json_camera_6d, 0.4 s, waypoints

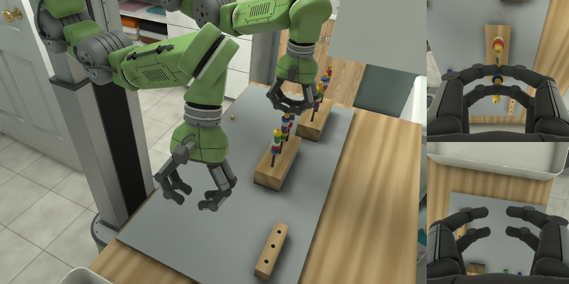R -34 106 560, -11 93 36, -95 -20 23, 24, tips 18 -21 130, 18 20 131, -18 20 130, -18 -20 130. L 191 -81 801, -1 77 63, 88 30 -36, 0, tips 18 8 130, 18 -5 130, -18 -6 130, -18 6 130. Base. Camera 649, 0 -77 -64
{"right": {"position": [-0.034, 0.106, 0.560], "rotation": [-0.287, 0.317, -0.904, -0.952, -0.199, 0.233], "gripper": 0.024, "thumb": [0.018, -0.021, 0.130], "index": [0.018, 0.020, 0.131], "middle": [-0.018, 0.020, 0.130], "ring": [-0.018, -0.020, 0.130]}, "left": {"position": [0.191, -0.081, 0.801], "rotation": [0.470, -0.557, 0.685, 0.882, 0.302, -0.361], "gripper": 0.000, "thumb": [0.018, 0.008, 0.130], "index": [0.018, -0.005, 0.130], "middle": [-0.018, -0.006, 0.130], "ring": [-0.018, 0.006, 0.130]}, "base": [0.000, 0.000, 0.000]}

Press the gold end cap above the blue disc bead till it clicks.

{"right": {"position": [-0.035, 0.105, 0.560], "rotation": [-0.288, 0.316, -0.904, -0.952, -0.198, 0.234], "gripper": 0.024, "thumb": [0.018, -0.021, 0.130], "index": [0.018, 0.020, 0.130], "middle": [-0.018, 0.020, 0.130], "ring": [-0.018, -0.020, 0.130]}, "left": {"position": [0.190, -0.084, 0.800], "rotation": [0.470, -0.572, 0.672, 0.883, 0.304, -0.359], "gripper": 0.000, "thumb": [0.018, 0.006, 0.129], "index": [0.018, -0.002, 0.129], "middle": [-0.018, -0.003, 0.129], "ring": [-0.018, 0.003, 0.129]}, "base": [0.000, 0.000, 0.000]}
